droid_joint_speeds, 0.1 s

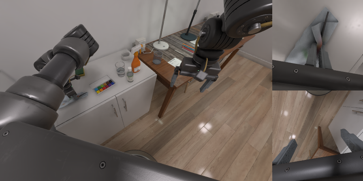R joints 131 17 -115 118 -61 29 -170, 441 -121 287, 0 0 -100, 0 100 0, 110. L joints 92 4 117 104 63 -5 -52, 406 521 20, 1 1 -100, -58 -81 -1, 7. Torso joints 709. Base. Camera 122 18 617, 59 15 -79, 24 -97 0

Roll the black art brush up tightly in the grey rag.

[0.00, 0.00, 0.00, 0.01, 0.00, 0.00, 0.01, 0.00, -0.02, -0.05, 0.02, 0.11, 0.00, -0.08, -0.05, 0.95, 0.000, 0.000, 0.000, 0.00]
